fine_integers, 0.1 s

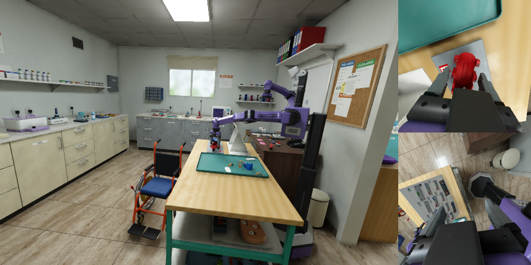R 360 -200 461, 0 0 -100, -94 -35 0, 94. L 658 300 81, 0 0 -100, 100 -1 0, 69. Base. Camera -53 1655 523, 54 -81 -22, -83 -56 5
36047,-20015,46119,-25749,17960,-5,9400,65783,29988,8148,22342,22080,55,6895,0,0,0

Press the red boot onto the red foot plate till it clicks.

36046,-19987,46108,-25749,17959,-7,9400,65765,29981,8070,22340,22089,53,6895,1,0,-5
